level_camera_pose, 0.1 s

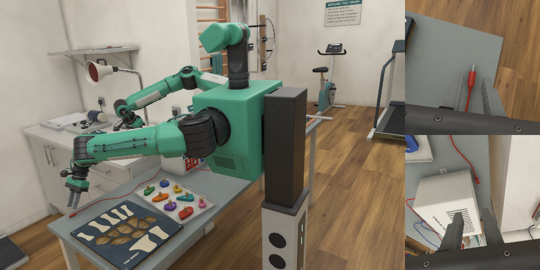R -359 496 1447, 31 86 40, -78 -1 62, 28. L -652 691 1114, -28 86 -42, -84 0 55, 28. Base. Camera 747, -3 34 94, 100 8 0
R410624612531586540422499562028 L337673529472586458416500555028 B500500500

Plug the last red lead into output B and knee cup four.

L336679528473587459417500555028
